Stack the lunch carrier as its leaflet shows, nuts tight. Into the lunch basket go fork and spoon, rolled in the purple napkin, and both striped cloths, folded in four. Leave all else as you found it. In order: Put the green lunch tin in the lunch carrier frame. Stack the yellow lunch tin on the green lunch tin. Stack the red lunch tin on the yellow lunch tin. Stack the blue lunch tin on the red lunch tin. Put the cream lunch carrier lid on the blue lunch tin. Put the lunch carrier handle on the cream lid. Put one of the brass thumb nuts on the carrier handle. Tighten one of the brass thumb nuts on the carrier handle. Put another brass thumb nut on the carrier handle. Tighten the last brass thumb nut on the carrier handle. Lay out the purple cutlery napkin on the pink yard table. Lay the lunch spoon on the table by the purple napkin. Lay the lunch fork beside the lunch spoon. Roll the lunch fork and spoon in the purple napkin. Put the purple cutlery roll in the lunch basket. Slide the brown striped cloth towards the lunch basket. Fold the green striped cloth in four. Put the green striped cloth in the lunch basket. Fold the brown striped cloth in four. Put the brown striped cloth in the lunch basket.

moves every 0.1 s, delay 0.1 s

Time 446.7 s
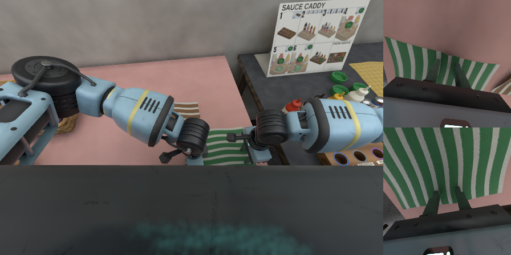C560 R551636299500600500486500599034e622556280 L502636291500600500486500599034e430555306 E500560

R500502500
R500502500500500500495 L500502501500500500495
hold
hold
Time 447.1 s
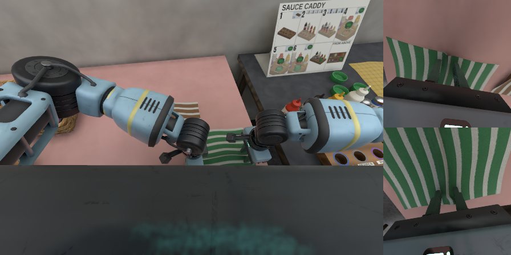C560 R551636298500600500486500599030e622556281 L502636291500600500486500599029e430555306 E500560

R501503501
R501503501500500500496 L499502500500500500496
hold
L500503500
R500502500
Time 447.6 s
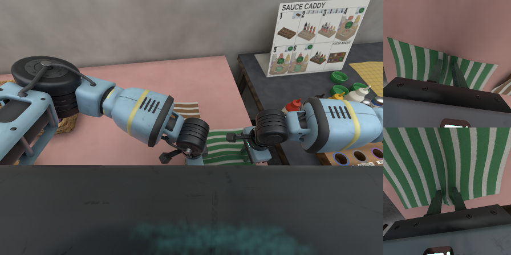C560 R551636299500600500486500599026e622556281 L502636291500600500486500599025e430555306 E500560

R500502500500501500495 L499503500500500500495
R501503500 L499502500
hold
hold
R501503500500500500496 L500503501500500500496
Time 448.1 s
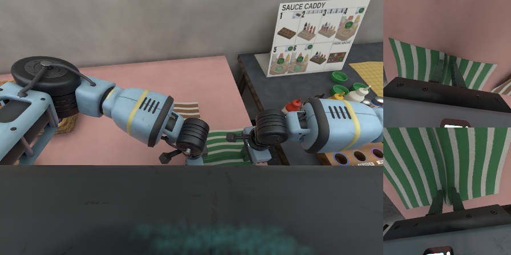C560 R551636299500600500487500599021e622557280 L502636291500600500486500599020e430555306 E500560

hold
hold
L499502500
R501503501500500500495 L499502500500500500495
hold
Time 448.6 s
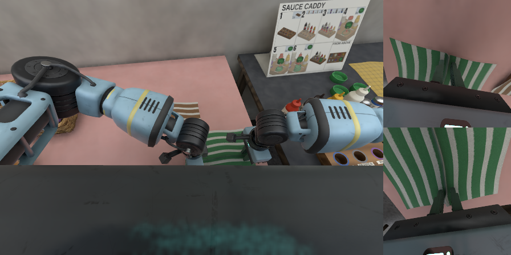C560 R551636299500600500487500599017e622557280 L501636291500600500486500599016e430555306 E500560

R500502500 L500503501
hold
R501503501500500500497 L500502501500500500497
R501503501500500500505
hold
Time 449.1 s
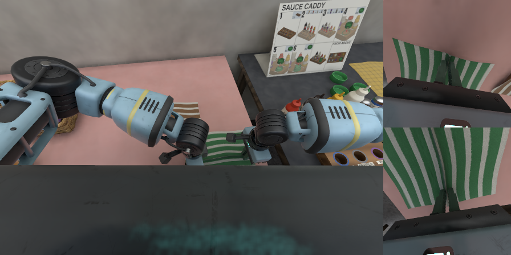C560 R551636299500600500486500599009e622557280 L501636291500600500486500599008e430555306 E500560

L500503500
R500503500500500500505 L500503500500500500497
hold
L500502501500500500505
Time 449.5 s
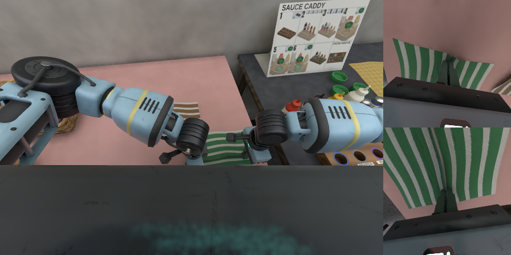C560 R551636299500600500487500599003e622557281 L502636291500600500486500599002e430555306 E500560

hold
R501503501500500501504 L500503500500501500497
hold
R500502501500500500504 L499502500500500500500
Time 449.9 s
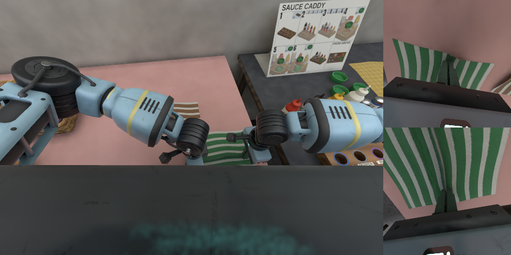C560 R551636299500600500486500599002e622557280 L502636291500600500487500599002e430555306 E500560

hold
R501503501
L499503500500500500504
hold
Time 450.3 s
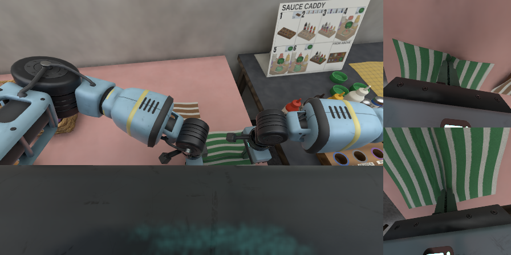C560 R551636299500600500486500599002e622557280 L502636291500600500486500599002e430555306 E500560

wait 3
R501498500 L500498500
R501493500 L500493500
R500487499 L500487500
R500482498 L500483499
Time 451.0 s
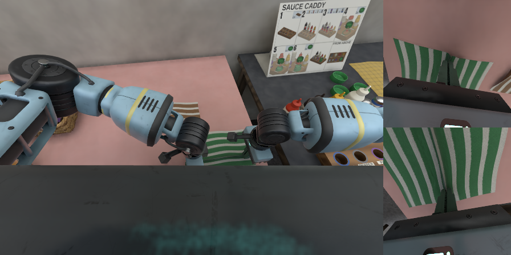C560 R551634298500600500486500599002e622556280 L501633291500600500486500599002e429554306 E500560

R500480498 L500479499
R500479498 L500478498500500501500
R501478498 L500478498
R501478498 L501478498
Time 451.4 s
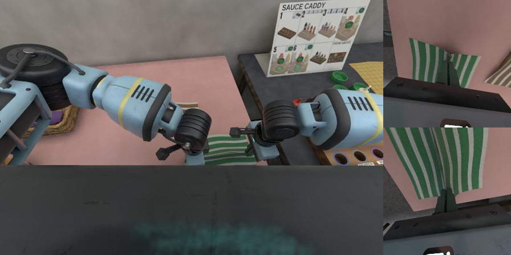C560 R551625297500600500487500599002e624552279 L502624291500600500486500599002e429549307 E500560

R501478497 L501478498
R500478496500499500500 L500478496
R501478495 L500478495
R501479496e502487499 L501479495
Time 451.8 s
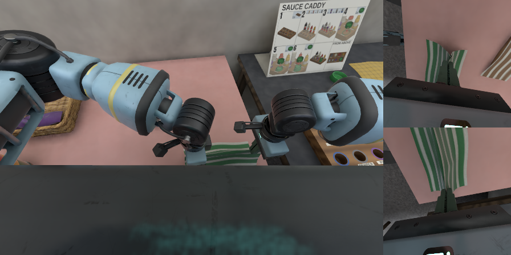C560 R551615296500600500486500599002e625548278 L502614289500600500486500599002e428543308 E500560

R501482495 L501481496
R501484496 L501484496
R500488497 L500488497
R500492498 L500492498
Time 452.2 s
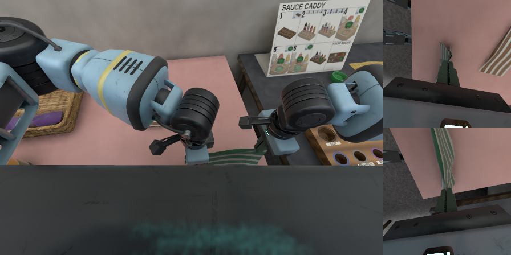C560 R551607294499600500486500599002e626543278 L502606287500600500486500599002e428539308 E500560

L500496499
hold
hold
R500500500
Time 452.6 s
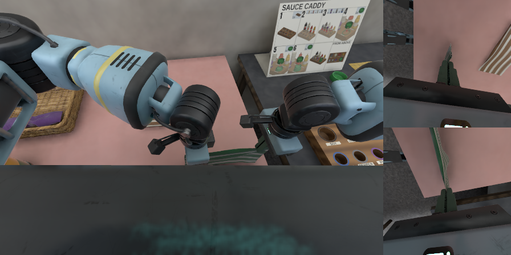C560 R551606294500600500486500599002e627542277 L502605287499600500486500599002e428538308 E500560

hold
hold
hold
hold
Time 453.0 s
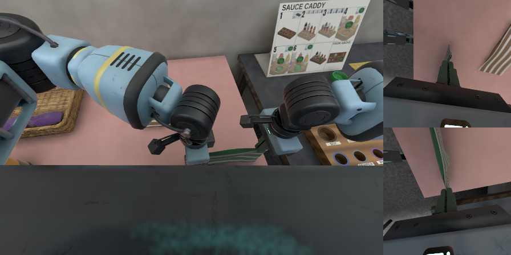C560 R551606294500600500486500599002e627542278 L502605287499600500486500599002e428538308 E500560

hold
hold
R500500501 L500501501
R500503503 L500503503499500500500e499499500
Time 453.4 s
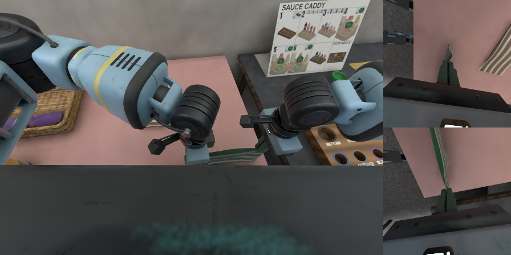C560 R551606294500600500486500599002e627542278 L502605287499600500486500599002e428538308 E500560

R499506506499501499500 L499506506
R499509509498501499500 L499509509498499499500
R498512511497500499500 L498512511497499499500
R498514514497499499500 L498513514497500499500
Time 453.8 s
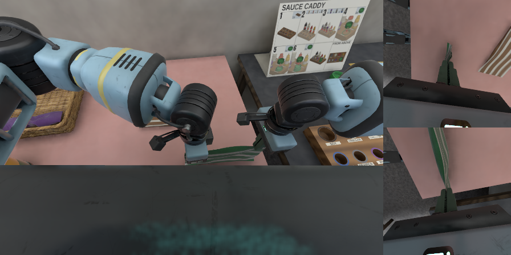C560 R551609297501600498487502599002e625543279 L502608290500600497486503599002e427539308 E500560

R498514515497500500500 L498514515497500499500
R497513516496500500500 L498514515496500500500
R497513516496500499500 L498513515496500500500
R497513516496500499500 L497513516496500499500
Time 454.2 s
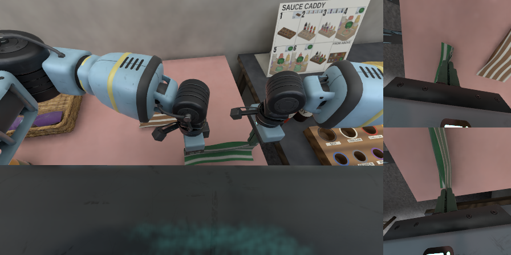C560 R550615304502600492486508599002e622546283 L501614297501600492486508599002e425543307 E500560

R497513515496500500500 L497513516496500499500
R498513515496500500500 L497514515496500499500
R498513515496500500500 L498514515496500499500
R498514516496500499500e487503510 L498514515496500499500
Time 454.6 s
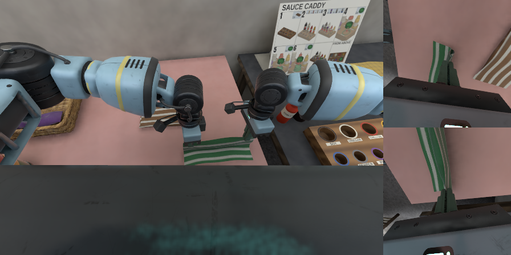C560 R549621310502599486486515598002e617549286 L500620304502599486486515598002e423548307 E500560

R497514516496500499500 L498514515495500500500
R497513515496500499500 L498513515495500500500
R498514514495500499500 L498514514496500499500
R498514515495500500500 L498514514496500499500
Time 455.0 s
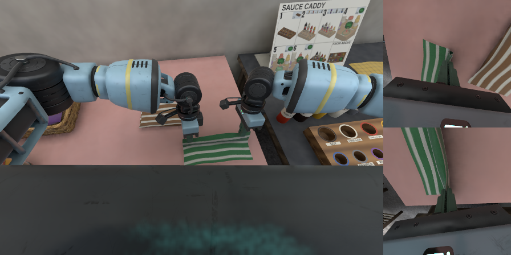C560 R548627317504598479487521597002e611551291 L499626310503598478486522597002e424552306 E500560

R498513515496500500500 L498514514495500499500
R498512513496500499500 L498512513495500499500
R499511511496500499500 L498510511496500500500
R499508508 L499507508498500500500
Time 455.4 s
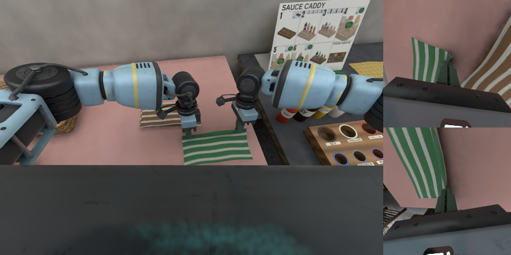C560 R547632323504596472487528595002e604555294 L498632316504596471486529595002e426557305 E500560

R499505505498500500500 L499505505498500500500
hold
R500501500 L500501501
hold
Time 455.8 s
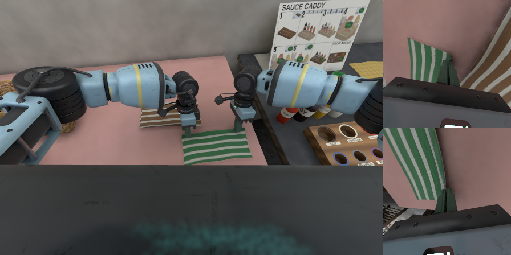C560 R547634325504595470487531594002e601557296 L498634318504595469486531594002e428559305 E500560

hold
R500500500500500500510 L500500500500500500510
R500500500500500500506 L500500500500500500506
hold
hold
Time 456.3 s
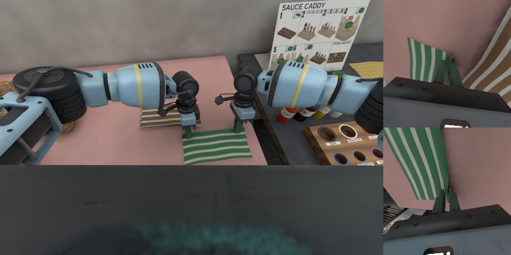C560 R547634325504595470487531594006e601557296 L498634318504595469486531594010e428559305 E500560

R500500501500500500508 L500500500500500500508
L500500501
R499500502 L500500502500500500508
R499499504 L499499504
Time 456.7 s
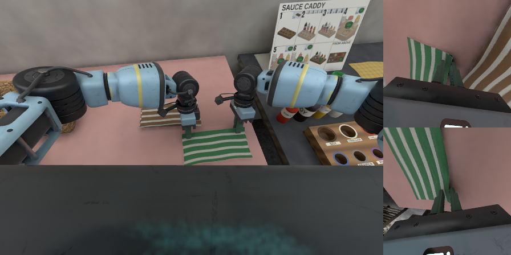C560 R547634325504595470487531594015e601557296 L498634318504595469486531594014e428559305 E500560

R499499506 L499499506
R499499509 L499499508
R499498510 L499498509
R499496510 L498495510
